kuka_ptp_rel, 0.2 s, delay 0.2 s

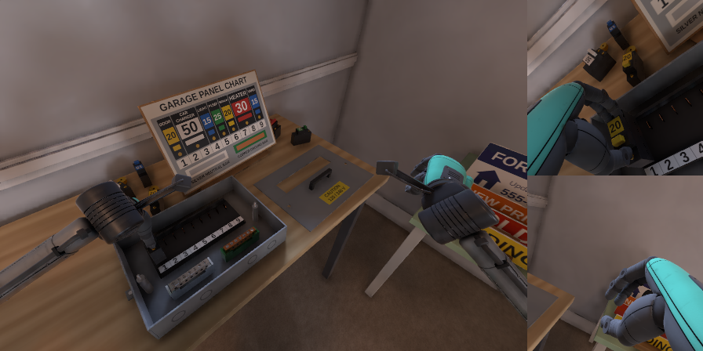R joints -5 41 0 137 -15 -79 74, 470 -361 183, 53 -17 -83, 57 -66 50, 20, tips 15 29 124, 24 64 125, 6 65 126, -10 40 66, -21 39 60. L joints 27 50 -38 132 17 -105 83, 422 229 100, 1 -1 -100, -80 -60 0, 38, tips 15 -21 124, 23 -74 125, 6 -74 125, -10 -43 56, -22 -42 51. Torso joints 269. Base. Camera 130 -5 534, 73 -5 -68, -6 -100 1

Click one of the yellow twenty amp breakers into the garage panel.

R: GRIP(20.1)
L: PTP_REL {A1 -0.38, A2 0.09, A3 -0.11, A4 -0.50, A5 -0.32, A6 0.78, A7 0.02}
L: GRIP(22.9)
L: SET_thumb({thumb_x 1.2, thumb_y -9.2, thumb_z -4.5})
L: SET_index({index_x -0.2, index_y 4.3, index_z -0.9})
L: SET_middle({middle_x -0.1, middle_y 4.1, middle_z -1.0})
